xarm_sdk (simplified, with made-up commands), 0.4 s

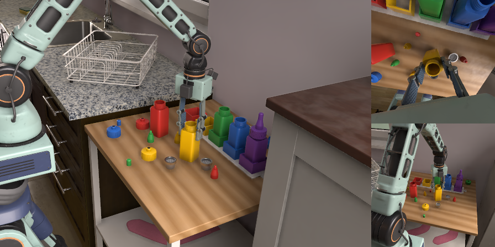R 522 -75 101, 0 0 -100, 47 -88 0, 49. Base. Camera -85 -1015 700, 47 75 -46, 86 -51 5
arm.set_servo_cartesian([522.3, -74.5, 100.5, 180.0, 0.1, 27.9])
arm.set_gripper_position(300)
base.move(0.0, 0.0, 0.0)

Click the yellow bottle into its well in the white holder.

arm.set_servo_cartesian([522.8, -73.7, 110.6, 180.0, 0.1, 27.4])
arm.set_gripper_position(238)
base.move(-0.1, 0.0, 0.0)
